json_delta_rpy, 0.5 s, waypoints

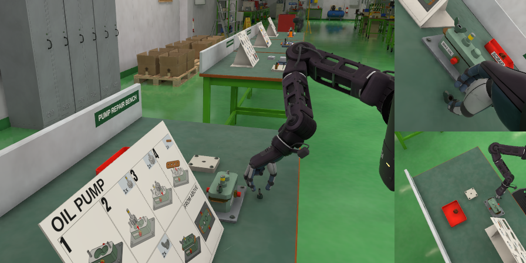R 403 -73 886, 0 1 -100, 97 22 0, 27, tips 13 20 105, 20 59 105, 6 59 105, -8 34 55, -18 33 50. Base. Camera 353 841 1375, 23 -91 -34, -97 -25 1

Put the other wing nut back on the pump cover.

{"arm": {"position": {"x": -0.2, "y": -0.1, "z": -23.7}, "rotation": {"roll": -0.1, "pitch": -0.1, "yaw": 0.8}, "thumb": {"thumb_x": -0.1, "thumb_y": 0.1, "thumb_z": -0.3}, "ring": {"ring_x": 0.0, "ring_y": 0.0, "ring_z": 0.1}, "little": {"little_x": 0.2, "little_y": 0.0, "little_z": -0.2}}, "base": {"forward": -0.1, "left": -0.1, "turn_left": 0.0}}
